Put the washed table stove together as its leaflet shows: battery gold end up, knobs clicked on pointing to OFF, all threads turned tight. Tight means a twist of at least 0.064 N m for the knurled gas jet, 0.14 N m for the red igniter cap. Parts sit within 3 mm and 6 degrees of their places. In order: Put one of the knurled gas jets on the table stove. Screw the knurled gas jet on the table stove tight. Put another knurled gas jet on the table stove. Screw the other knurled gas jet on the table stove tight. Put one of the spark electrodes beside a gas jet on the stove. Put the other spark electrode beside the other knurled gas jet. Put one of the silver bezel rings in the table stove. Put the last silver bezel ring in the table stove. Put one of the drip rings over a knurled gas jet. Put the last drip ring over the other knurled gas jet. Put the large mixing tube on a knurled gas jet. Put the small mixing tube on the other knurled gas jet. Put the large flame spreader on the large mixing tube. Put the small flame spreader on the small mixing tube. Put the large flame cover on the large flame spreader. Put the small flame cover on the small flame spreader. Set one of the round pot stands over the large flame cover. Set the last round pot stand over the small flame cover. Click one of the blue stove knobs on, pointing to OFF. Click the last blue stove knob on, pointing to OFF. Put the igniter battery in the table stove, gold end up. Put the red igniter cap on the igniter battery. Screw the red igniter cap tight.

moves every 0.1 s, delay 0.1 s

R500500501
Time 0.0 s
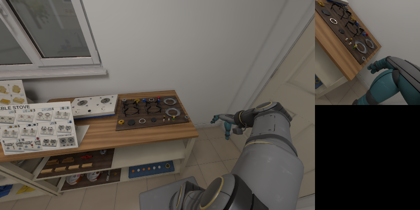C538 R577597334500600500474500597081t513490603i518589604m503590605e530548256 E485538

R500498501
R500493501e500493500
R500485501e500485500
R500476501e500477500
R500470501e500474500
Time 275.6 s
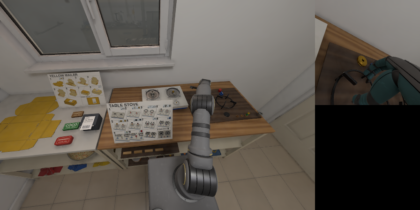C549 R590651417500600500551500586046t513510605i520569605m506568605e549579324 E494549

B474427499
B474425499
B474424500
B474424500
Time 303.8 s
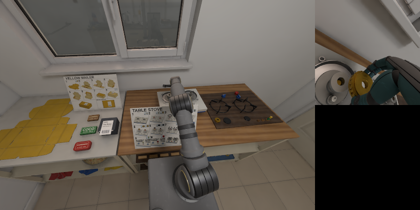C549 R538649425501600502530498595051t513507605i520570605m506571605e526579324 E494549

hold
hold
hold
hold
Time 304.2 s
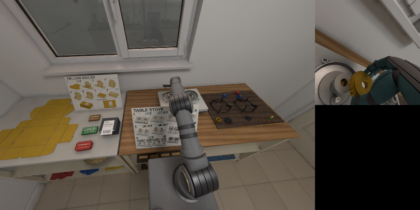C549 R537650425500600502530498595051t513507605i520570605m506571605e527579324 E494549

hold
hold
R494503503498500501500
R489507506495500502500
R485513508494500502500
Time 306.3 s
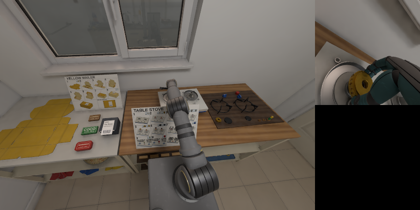C549 R532658426500600500530500595051t513507605i520570605m506571605e525586327 E494549

R501499501
hold
hold
hold
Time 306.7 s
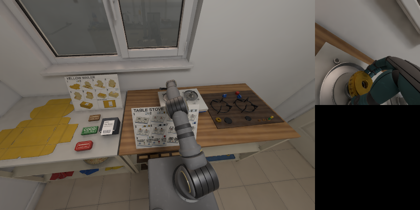C549 R532658427501600502530498595051t513507605i520570605m506571605e524585326 E494549

Rt500519498i499491500m500490499
Rt500506500i500497500m500497500
Rt500499500i500501500m500501500
Rt500499500i500501500
R501500499t500499500i500502500m500502500
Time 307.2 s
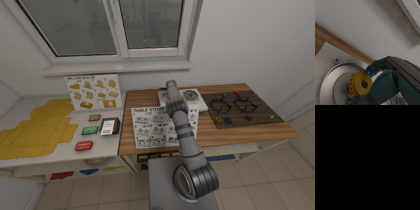C549 R532658427501600501530498595053t513506605i520571606m506572606e524585326 E494549

Rt500498500i500502500m500502500
Rt500495500i500506500m500507500
Rt500494500i500506500
Rt500496500
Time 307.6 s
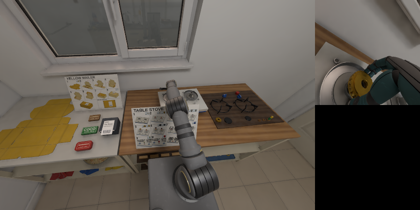C549 R532658427501600502530498595057t513504605i520573606m506574606e524585326 E494549

hold
R500498500
R500490500
R503480500t500501500i500499500m500497500
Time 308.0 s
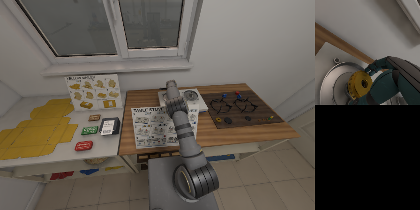C549 R532658427501600501530498595068t513499605i520579606m506579605e524585326 E494549

R514473499t500503500i500497500m500495500
R528472497
R544480494t500503500i500497500
R554489493t499499500i500501500
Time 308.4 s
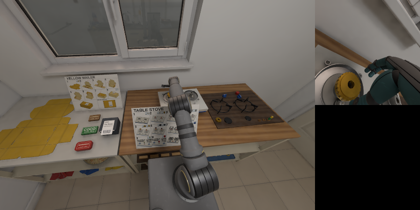C549 R537650426501600502530498595062t513502605i520576606m506575605e526581325 E494549

R558497493t500505500i499498500m500496499
R555499494501500500500t499500500i500499500m499500500
R543500495t500504500m500498500
R530499496t500513500i500494500m500495500
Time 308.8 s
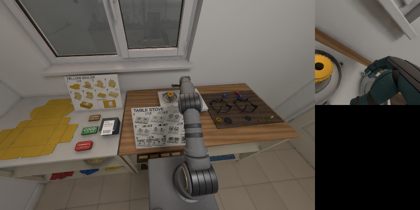C549 R555648424501600502530498595058t513504605i520575606m505573605e535577324 E494549

R515500498t500500499i500500499m500501500
R507500499i500501500m500503500
Ri500503500
Rt500497500
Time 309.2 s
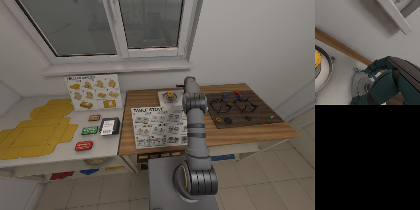C549 R561648423501600502530497595056t513506604i520574605m505573605e540576324 E494549

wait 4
R499499500
hold
hold
R500500500
hold
hold
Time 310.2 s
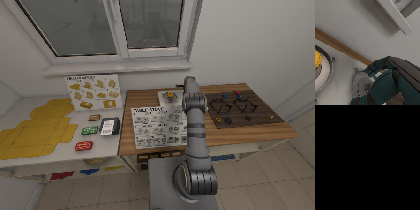C549 R561648423501600502530498595058t513504605i520575605m505575605e540576324 E494549

B498498500
B493493500
B486485500
B478476500
B471468500
